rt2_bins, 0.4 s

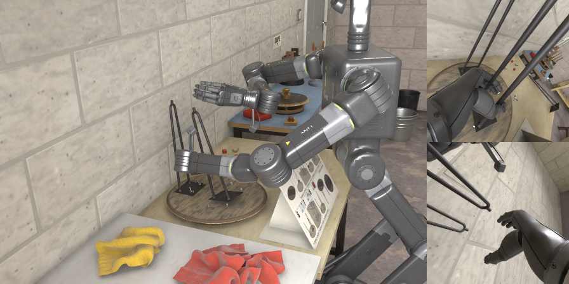R 481 -114 416, 79 -60 12, 57 80 20, 88, tips 15 -5 124, 21 99 125, 4 98 125, -12 99 122, -28 99 105. L 457 -60 178, -76 -55 -36, -65 71 28, 25, tips 16 -21 123, 21 -61 123, 4 -61 123, -12 -76 121, -27 -86 109. Base. Camera 381 1360 818, 5 -93 -37, -100 -4 -4

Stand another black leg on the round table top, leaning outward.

0 122 109 119 185 129 129 21 128 128 128 128 128 128 128 128 128 128 128 128 128 128 128 128 129 132 128 128 128 228 128 128 128 128 128 128 128 128 128 128 128 128 128 130 128 128 128 128
